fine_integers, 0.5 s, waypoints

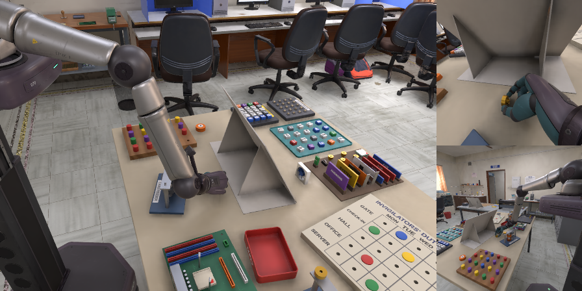R 599 99 23, -18 69 -70, 97 26 0, 11, tips 15 29 124, 15 65 125, 7 45 63, -10 43 56, -22 42 51. Camera 604 -729 749, 1 82 -57, 100 1 4
59862,9877,2327,-14881,-19385,-6182,1099,1470,2915,12439,1537,6548,12515,663,4481,6286,-1000,4337,5559,-2195,4186,5076

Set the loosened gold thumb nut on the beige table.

59859,9900,1516,-14880,-19384,-6186,0,1608,3973,12146,1630,5586,12291,663,4462,6326,-1018,4363,5538,-2130,4094,5143
